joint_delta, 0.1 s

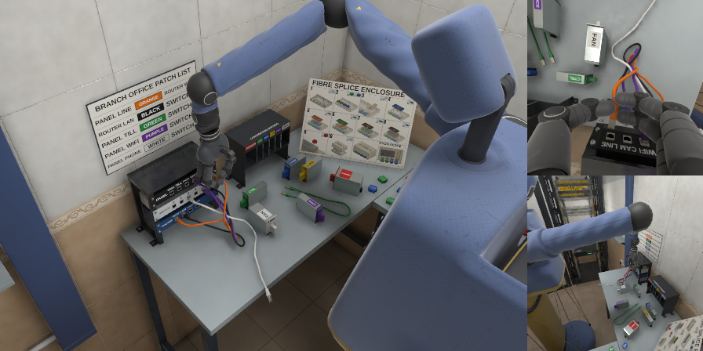R joints 105 15 -118 95 -69 15 74, 759 -11 194, -7 -7 -100, -9 99 -6, 0, tips 0 -11 157, 15 9 159, -15 13 160. Torso joints 890. Base. Camera -125 637 1205, 54 -51 -67, -69 -73 1

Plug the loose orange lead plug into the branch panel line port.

R499508500508513483489500t500512492i500491494m500486493 B500500500
